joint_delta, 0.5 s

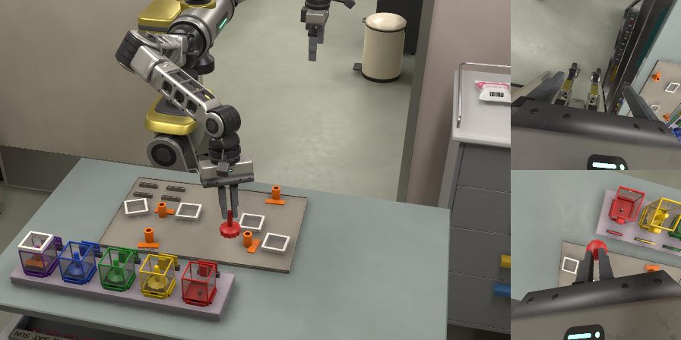R joints 4 115 -31 75 -66 63 38, 321 -685 182, 11 -21 -97, -89 -46 0, 11. L joints 121 3 -95 78 -59 94 -106, 400 -53 307, 0 0 -100, 0 -100 0, 110. Torso joints 459. Base. Camera 676 -1867 1123, -20 80 -56, 97 24 0

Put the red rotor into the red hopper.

R278395734143525586222497
